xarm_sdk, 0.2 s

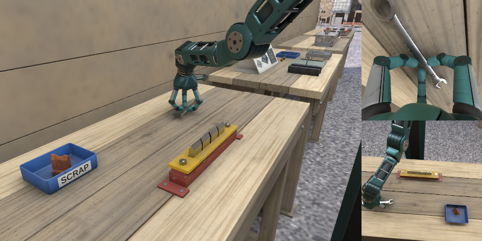R 426 -419 5, 0 0 -100, -18 98 0, 20, tips 0 -18 136, 18 10 137, -14 8 136. Base. Camera 301 563 389, 13 -91 -40, -99 -15 1
arm.set_servo_cartesian([426.4, -419.4, 5.0, 180.0, 0.1, -169.7])
arm.set_gripper_position(115)
arm.move_thumb(0.0, -17.6, 135.6)
arm.move_index(18.0, 10.4, 137.1)
arm.move_middle(-14.2, 8.2, 135.7)
base.move(0.0, 0.0, 0.0)

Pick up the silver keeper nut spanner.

arm.set_servo_cartesian([426.5, -419.5, 15.9, 180.0, 0.2, -169.7])
arm.set_gripper_position(29)
arm.move_thumb(0.0, -16.5, 134.9)
arm.move_index(13.2, 7.1, 134.3)
arm.move_middle(-11.7, 7.1, 134.2)
base.move(0.1, 0.0, 0.0)
